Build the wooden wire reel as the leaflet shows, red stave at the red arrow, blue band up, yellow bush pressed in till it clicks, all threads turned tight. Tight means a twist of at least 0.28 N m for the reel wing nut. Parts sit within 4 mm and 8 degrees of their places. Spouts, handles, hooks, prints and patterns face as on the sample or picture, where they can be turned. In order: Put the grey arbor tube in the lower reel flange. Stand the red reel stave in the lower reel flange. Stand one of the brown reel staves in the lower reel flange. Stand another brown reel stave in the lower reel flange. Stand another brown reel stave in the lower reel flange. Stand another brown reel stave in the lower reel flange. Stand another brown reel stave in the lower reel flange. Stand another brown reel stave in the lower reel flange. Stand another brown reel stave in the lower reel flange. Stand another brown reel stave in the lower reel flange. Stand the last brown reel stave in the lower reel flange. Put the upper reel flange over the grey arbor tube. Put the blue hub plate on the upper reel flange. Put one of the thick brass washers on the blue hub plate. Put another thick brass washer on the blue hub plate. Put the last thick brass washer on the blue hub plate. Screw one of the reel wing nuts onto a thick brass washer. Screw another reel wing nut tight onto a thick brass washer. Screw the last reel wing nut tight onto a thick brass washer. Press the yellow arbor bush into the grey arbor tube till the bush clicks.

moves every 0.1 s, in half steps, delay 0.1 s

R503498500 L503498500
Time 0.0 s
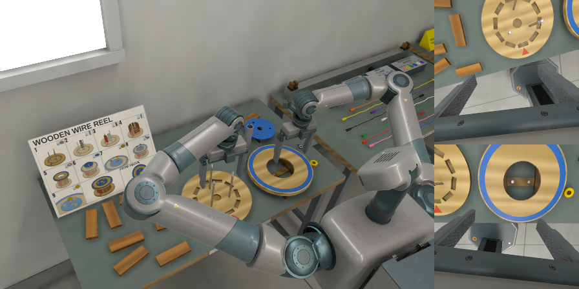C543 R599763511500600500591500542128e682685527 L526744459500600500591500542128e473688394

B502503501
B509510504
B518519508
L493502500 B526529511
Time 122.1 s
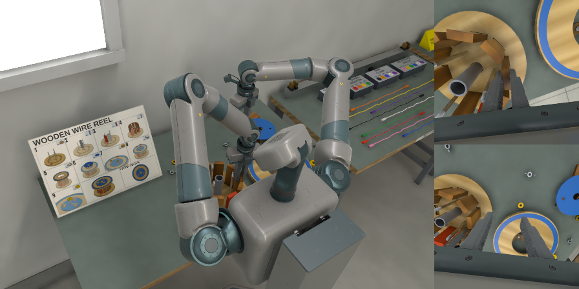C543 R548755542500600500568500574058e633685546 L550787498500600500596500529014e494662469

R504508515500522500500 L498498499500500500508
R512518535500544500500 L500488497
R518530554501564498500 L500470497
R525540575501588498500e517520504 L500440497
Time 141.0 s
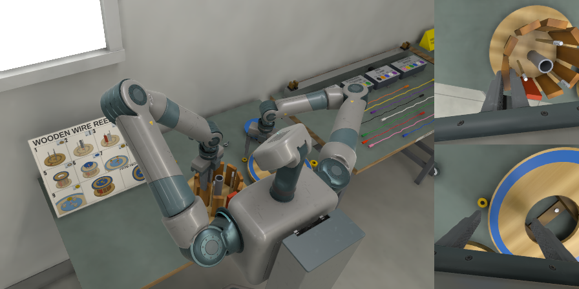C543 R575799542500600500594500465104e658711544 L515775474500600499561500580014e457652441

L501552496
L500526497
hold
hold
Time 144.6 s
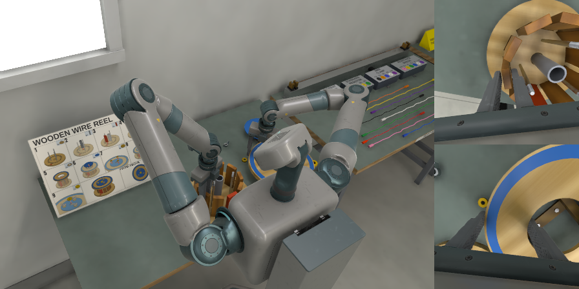C543 R575796542499600500593501464085e659711544 L515785474500600499561501579022e460657449

R442348464498560496500e438410508 L450420452501504498500
R422362452498582496500e413406512 L413446453501510498500
R402380440498596496500e395404513 L382474470500518500500
R387406432500606497500e374406511 L361498495500524500500
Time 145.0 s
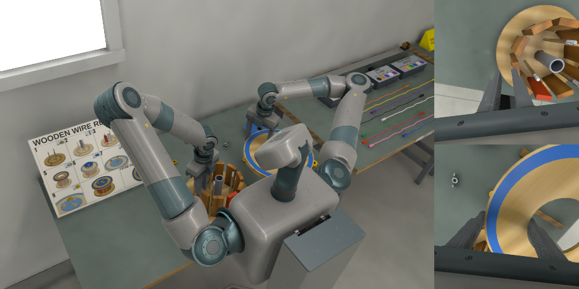C543 R567772538499600500578501438085e652697544 L508772469500600500562500578022e451651434

R377434427497612498500e358412507 L355510514499528502500e378586420
R370464424497612498500e343422504 L367514521499528502500e391590432
R369494422497610498500e338438500 L384514521499524502500e409590445
R389532431496588499500e353470503 L415510516500518503500e435572461
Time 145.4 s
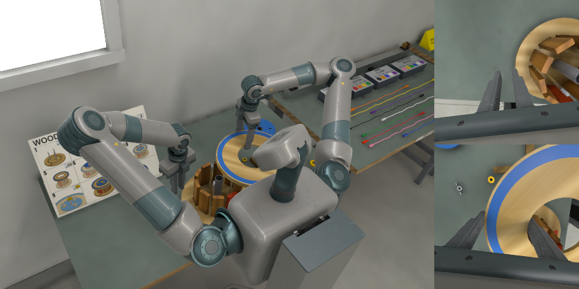C543 R549761527499600501527501404085e631683545 L486773470501600500573499569022e432662420

R418564446496562499500e384502508 L441506510500512503500e454556475
R454578468494534501500e426526514 L469502505
R480576483
R496562492
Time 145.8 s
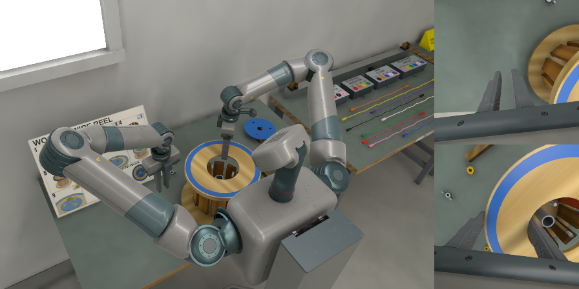C543 R533768518501600502484502401085e611679545 L474774471500600500578500562022e423672414

R501546496
R501528496
hold
hold
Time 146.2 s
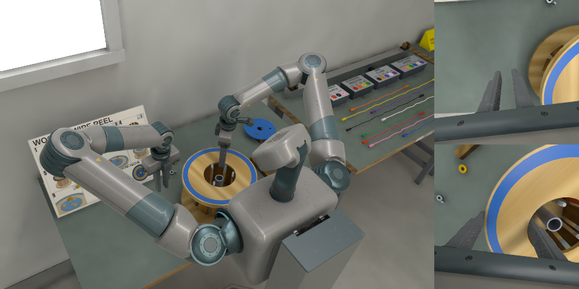C543 R533777518500600502482502402085e607683547 L474774472500600500578500562022e423672414

R501496496494500501500
hold
R502494497493500503500
hold
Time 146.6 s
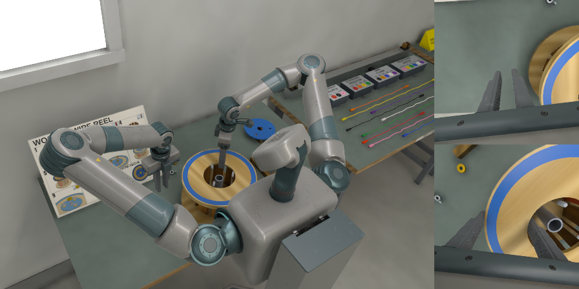C543 R533778518500600501482501402085e607684547 L474774472500600500578500562022e423672414

hold
R501494496494500501500
hold
hold
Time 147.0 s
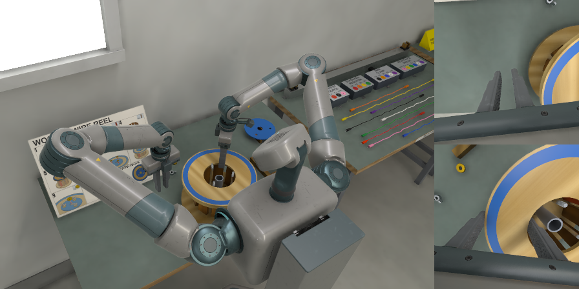C543 R533778518500600500482500402085e608684547 L474774472500600500578500562022e423672414

hold
hold
R502496497
L503498500
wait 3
R502498497494500501500
R502500497
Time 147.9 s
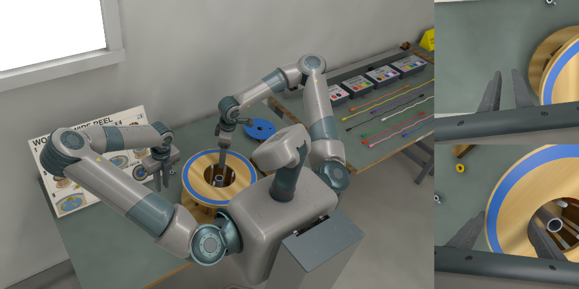C543 R533778518500600500482500402085e608684547 L474774472500600500578500562022e423672414

R502504497
R501508496
R501510496
R501510496
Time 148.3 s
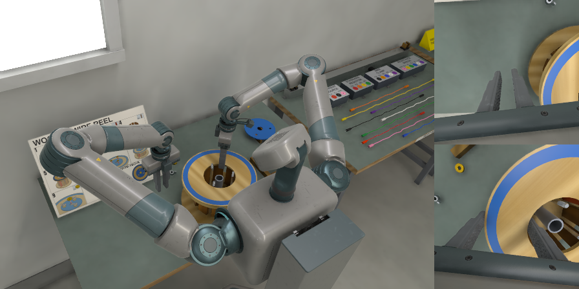C543 R533780518500600499482499402085e608685548 L474774472500600500578500562022e423672414

R502508497
R502508497
hold
hold
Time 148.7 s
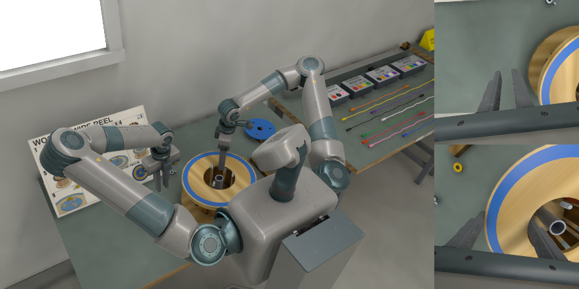C543 R533782518500600499482499402085e607687548 L474774472500600500578500562022e423672414

hold
hold
R502500497501500498510
R502500497501500498508
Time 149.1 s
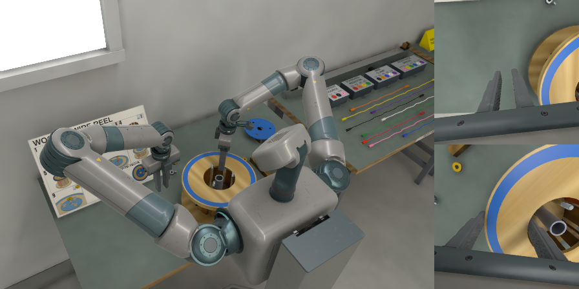C543 R533782518499600499482499402085e608687548 L474774472500600500578500562022e423672414

hold
R501500498
R501492498
R501480498
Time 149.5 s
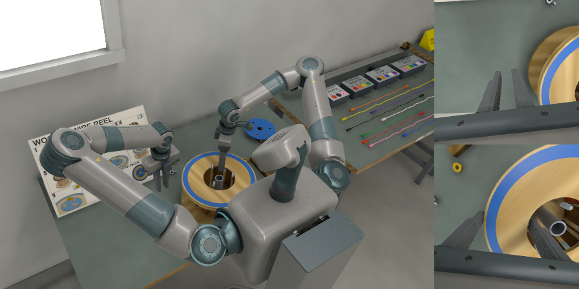C543 R533782517500600500482500402093e607687548 L474774472500600500578500562022e423672414

R505458506500500503500
R514434518503502507500e545468488
R532430548505506513500
R555448585509508521500
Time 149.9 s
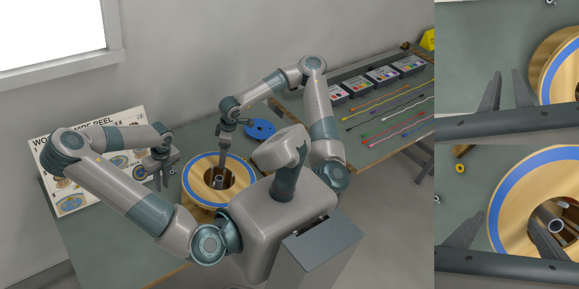C543 R533777519499600500482500402093e610685548 L474774472500600500578500562022e423672414

R574474617512512531500
R585496636514512535500e695560484
R590510643517514539500e697576471
R588520641517514539500e688586460
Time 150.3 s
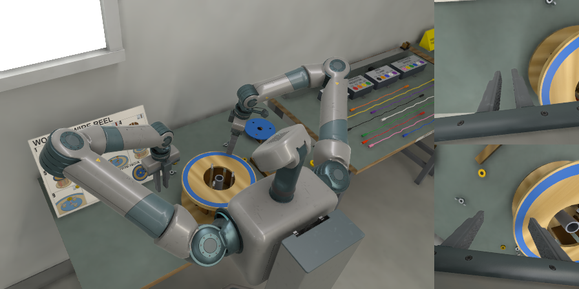C543 R542771535484599505477502403093e635688546 L474774472500600500578500562022e423672414

R588528639515514540483e674598449
R585538636515514540500e657600442
R585548636515514540500e638598437
R583558632515514540500e617594436
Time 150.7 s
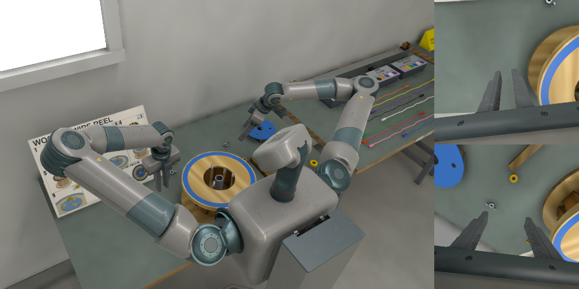C543 R556775558463592514469503405076e665702539 L474774472500600500578500562022e423672414

R580568628514514539500e595582440
R578574624514514539500e575568446
R570580611513512536500
R558584591511510530500
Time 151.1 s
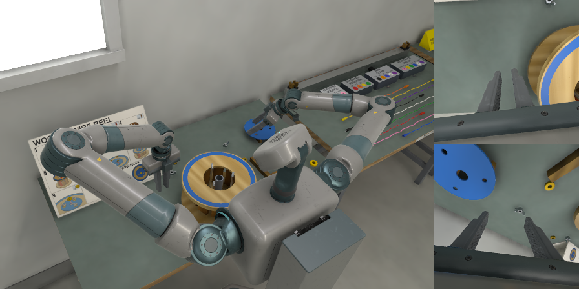C543 R568786579446581523462501408076e682716529 L474774472500600500578500562022e423672414

R541580563508508520500
R522566535
R508546513
hold
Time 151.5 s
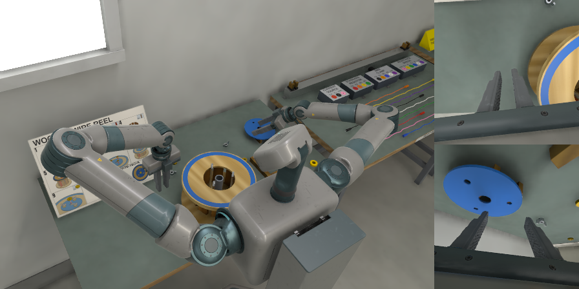C543 R576799591436571529458499409076e686722526 L474774472500600500578500562022e423672414

hold
hold
hold
hold
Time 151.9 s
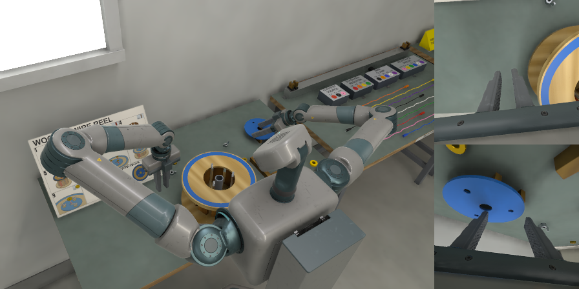C543 R577802592436571530457500410076e685723527 L474774472500600500578500562022e423672414

hold
hold
R497496498
hold
R497496498
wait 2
R498504499502500501500
R498512499
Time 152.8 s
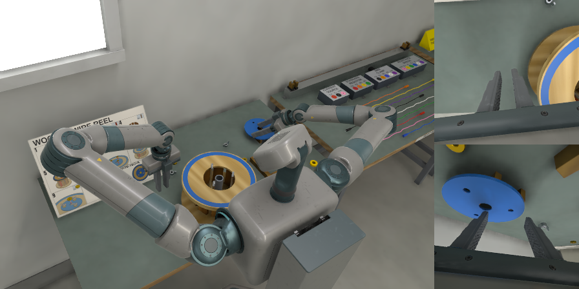C543 R576802592436571530457500410076e685723527 L474774472500600500578500562022e423672414

R498518499
R501518498
hold
R500504497
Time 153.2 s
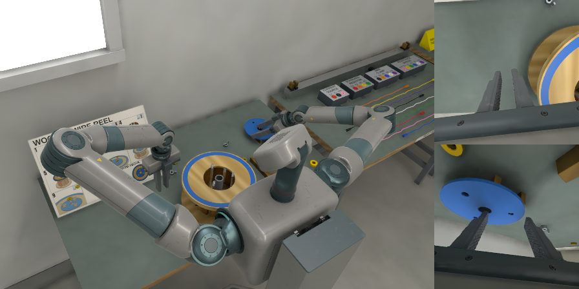C543 R576805592436571530457500410076e684723528 L474774472500600500578500562022e423672414

L500498497
R500498497501500498482
hold
hold
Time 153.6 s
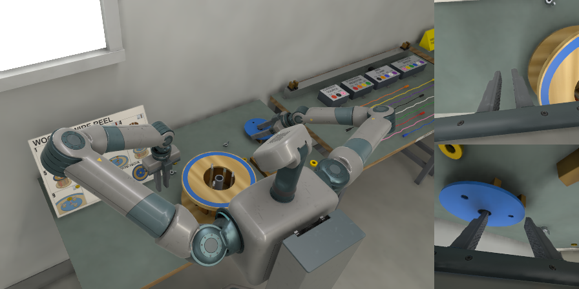C543 R576806592436571530457500410076e684724528 L474774472500600500578500562022e423672414

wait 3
R500484497500500500490 L507498507501502498500
R497468493500498500500 L516496519501504498500
R489438477502486497500 L535492544500510500500
R481416454503472492500 L552490569500514500500
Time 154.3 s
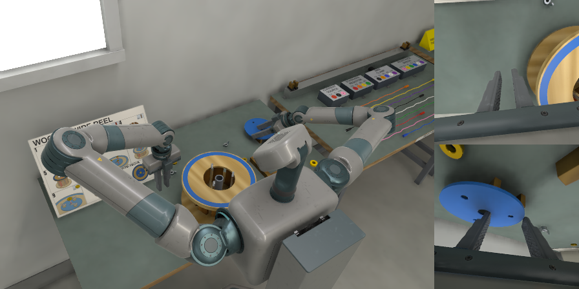C543 R576805592436571530457500410065e685723528 L475774474500600500579500562022e423672415

R466404417503450485500 L572486595500518500500e560492612
R452400385502430480500 L586486613500520500500e573496625
R442402361502416477500 L594484626501522498500e584500631
R439406348502408477500 L590488633503524500500
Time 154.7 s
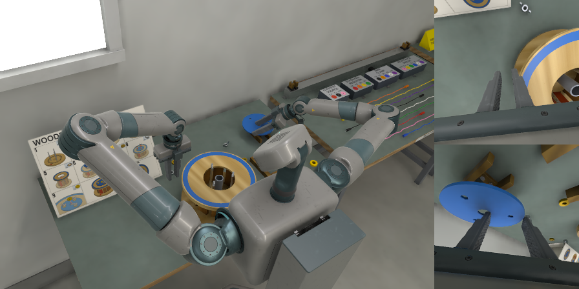C543 R572791582436575517478503403065e686721526 L485772487500600499584501555022e431671430

R440410342499404480500e436450548 L562500640503522500500
R440414339499402484500e426448553 L526516646503516500524
R439420337496402488500e412450558 L484532646503510500500
R439426334494402491500e401450560 L451548642
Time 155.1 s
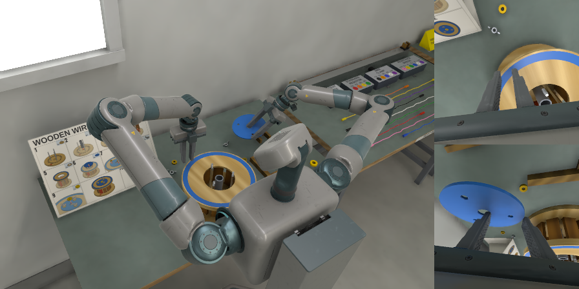C543 R563778559445582486528503404065e678713533 L496772510500600499590501544037e443674450

R439434331492404494500e387458562 L430562632
R439438331491404499500e375462561 L423576622
R440446329486404502500e367472560 L431600601
R441454328483404507500e352478557 L447622575
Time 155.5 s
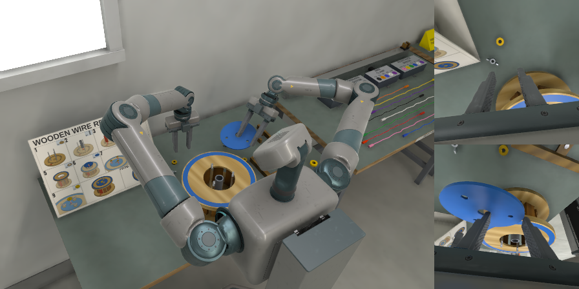C543 R554767533464583458573498432065e661706542 L488781532500600499591500542046e447687461

R441462328479406509500e337490553 L464632543
R440470332476410513500e332502547 L478626521
R449492351477420511500e337520539 L487598505
R458514377480434510500e361532529 L494568498
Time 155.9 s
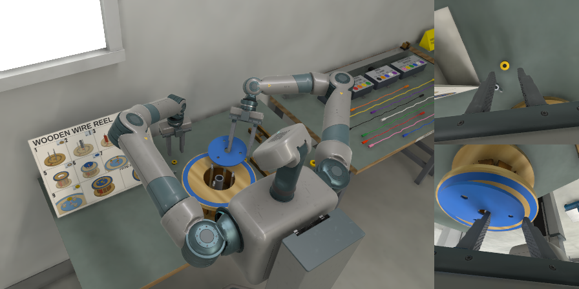C543 R545761506489577438597496478065e637703550 L481800542500600499591500542046e450702468

R474532420485458507500 L500538497
R487536456
R496526482
R499514492
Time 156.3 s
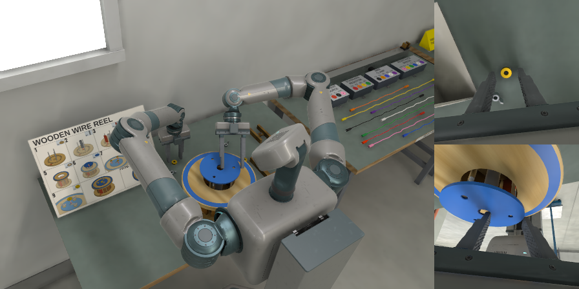C543 R539764491505571430600499507065e619707553 L481809542500600500591500542046e450708470

hold
R498500496
R498498496499500502500
hold
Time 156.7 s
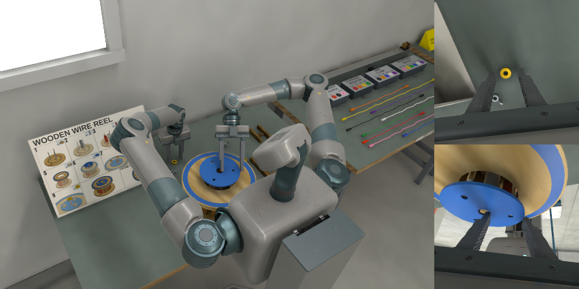C543 R539766490505571430600500507065e619709554 L481809542500600500591500542046e450708470

hold
hold
hold
R501498498 L498496496
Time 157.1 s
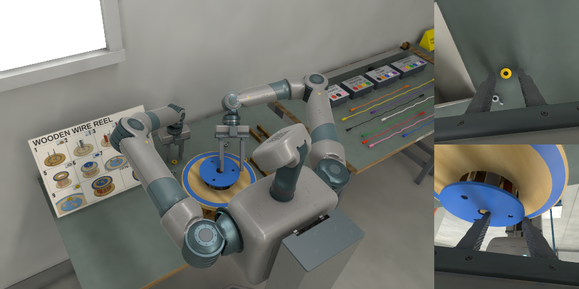C543 R539767490505570429600500507065e619709554 L481810542500600500591500542046e450708469

hold
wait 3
R500498497 L500500497
R500502497 L498504496
R501504496 L499508494
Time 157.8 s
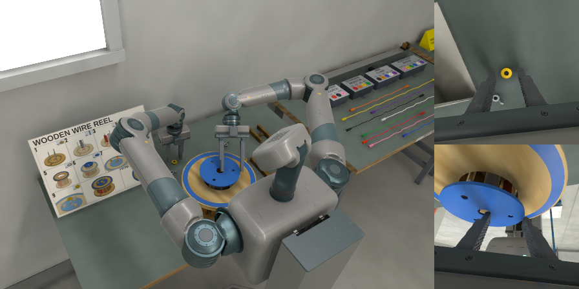C543 R540767490505570429600500507065e619709554 L480809542500600500591500542046e450708469

R501508496 L499510494
R500510497 L501510496
R500510497 L500510497
R500510497 L500510497
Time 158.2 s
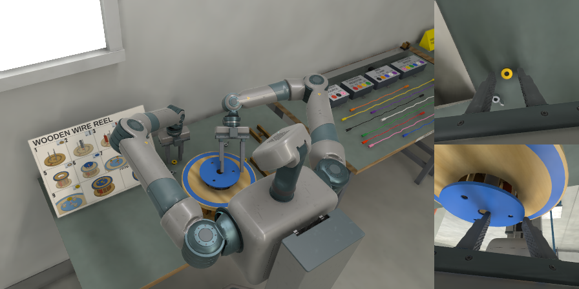C543 R540768490505570429600500507065e619710554 L480811542500600500591500542046e450709469

R500510497 L500510497
R500512497 L501510496
R500512497 L501510496
R500512497 L500508497
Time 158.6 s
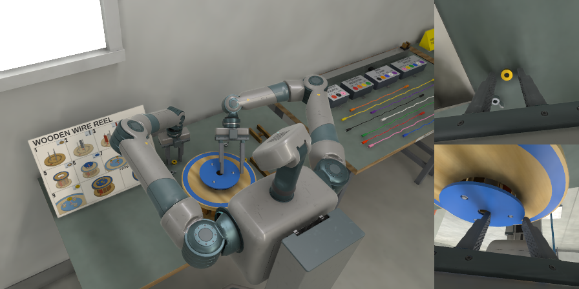C543 R540770490505570429600500507065e619711554 L480813542500600500591500542046e450710470

R500510497 L500504497
R500510497 L500500497500502500467
R500510497
R500510497 L500498497
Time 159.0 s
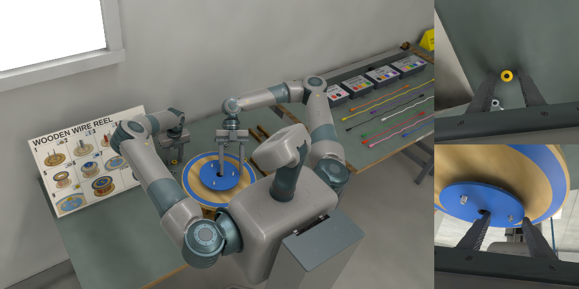C543 R540773490505570429600500507065e619713554 L480814542500600500591500542040e450711470

R500510497
R500512497e497502500
R500512497e497502500
R498510496e497500500
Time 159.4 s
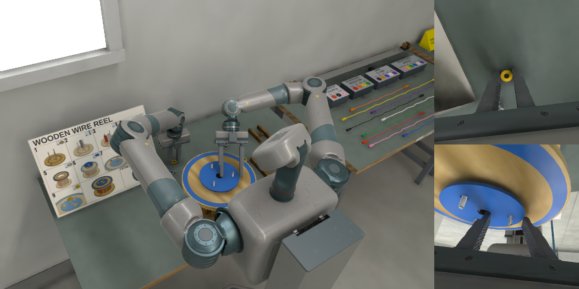C543 R540775490505570429600500507065e619714554 L480814542500600500591500541024e450711470

R500504497502500501500e497504500
hold
hold
hold
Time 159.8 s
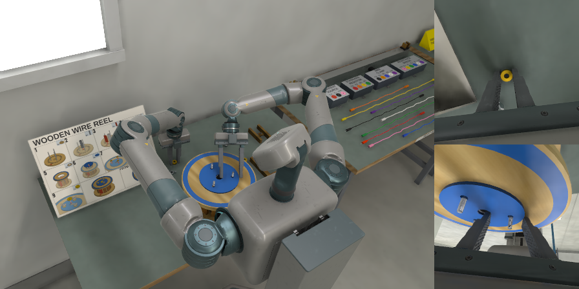C543 R540776490505571429600500507065e618714554 L480814542500600500591500541024e450711470

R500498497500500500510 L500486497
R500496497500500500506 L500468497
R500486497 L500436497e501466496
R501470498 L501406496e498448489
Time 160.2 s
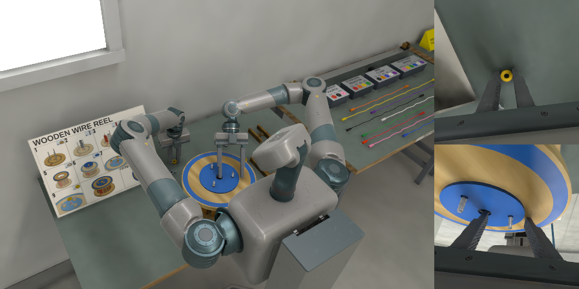C543 R540776490505571429600500507072e618714554 L480813542500600500591500541024e449710470

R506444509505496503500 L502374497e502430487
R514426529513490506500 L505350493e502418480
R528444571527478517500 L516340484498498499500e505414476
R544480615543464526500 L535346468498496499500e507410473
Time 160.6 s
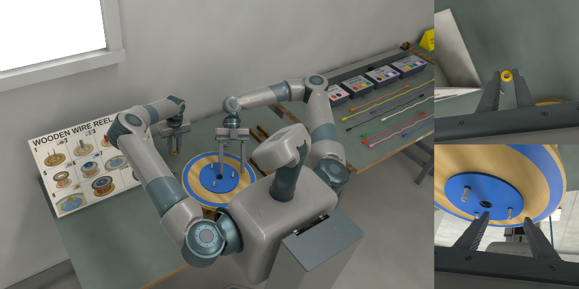C543 R540769492505572431600502509071e620709554 L480796542500600500591500541025e449699467

R556520645552454530500 L565372443498494499500e509412470
R561542659558448532500 L592404423500492500500e513418472
R564552666561446528500 L612436405500492500500e519426477
R563556667561444524474 L623456396500490500500e526432481
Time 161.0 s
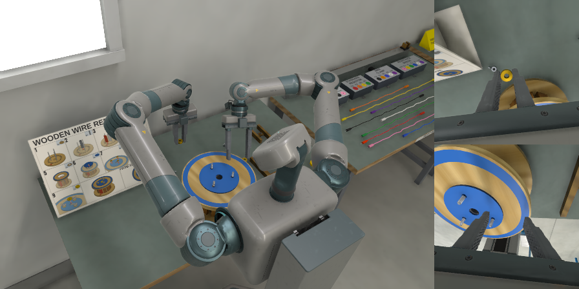C543 R548769512505588452594512532071e629705552 L489774535500600500590500544024e450684462

R561564663560444518500 L627468391498490499500e535438488
R556578653558446515500 L629472388498490499500e542440493
R544604625548456512500 L629474388498490499500e550442496
R531628591536468508500 L630474389498490499500e557442499
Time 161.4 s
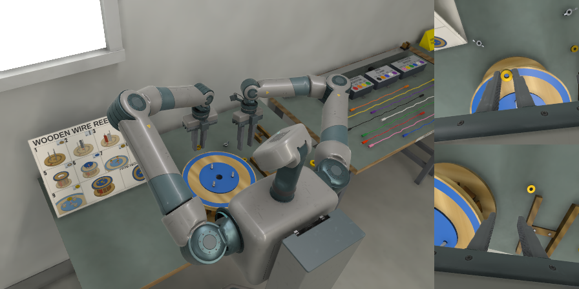C543 R557779539503599483578508562045e640707550 L509768519499600501587500549024e455672459

R517638552522480503500 L629474391498490499500e568444502
R510630524513490502500 L625476393498490499500e574446503
R503604507 L610496404498490499500e572460509
R501572498 L590516422e564478516
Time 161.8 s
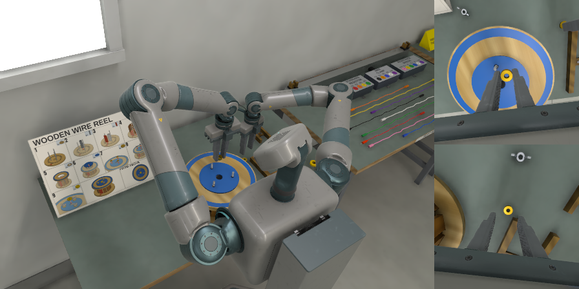C543 R561799551500600498568501573045e644716550 L530763503499600501585500553024e466662458

R500540497 L559534449
L530536472
L510528490
hold
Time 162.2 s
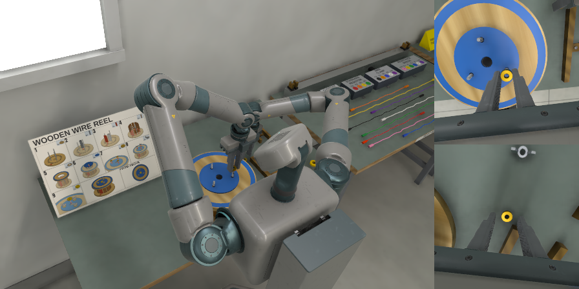C543 R561809551500600500568500573045e644721550 L541767493499600500583501556024e474659460

hold
L501500496
hold
hold
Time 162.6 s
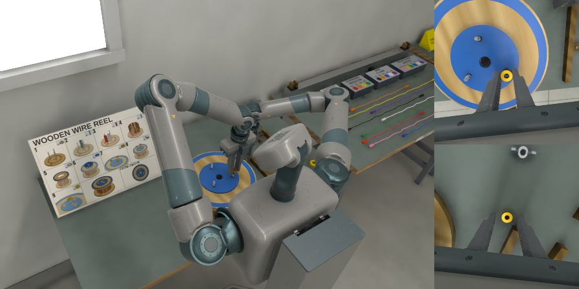C543 R561809551500600500568500573045e644721550 L542769493500600500583500556024e475660461

R500500497 L500498497500498500500
R500504497 L500500497
R500508497 L500504497
R501510498 L501508496
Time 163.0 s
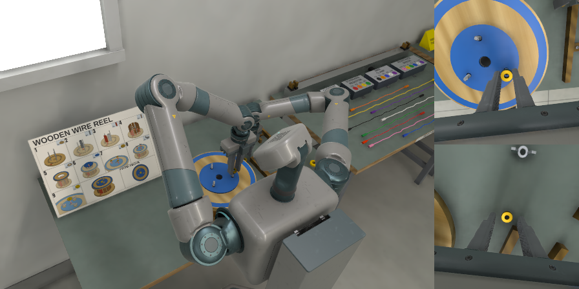C543 R561809551500600500568500573045e644721550 L542769493500600500583500556024e475660461

R500510500500498500500 L500510497
R500510500 L500512497
R498510499 L500512497
R500510497 L500512497
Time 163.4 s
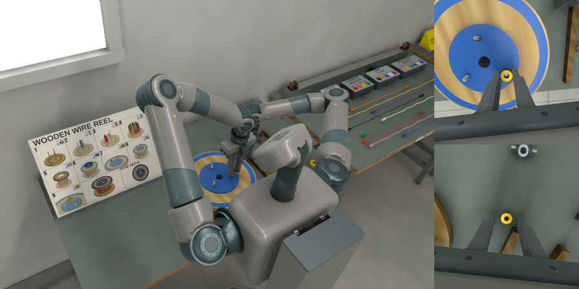C543 R561811551500600500568500574045e644722550 L542771493500600500582500557024e475660462

R500510497 L500512497
R500508497 L500510497
R500506497 L498510496
R500504497 L500510497
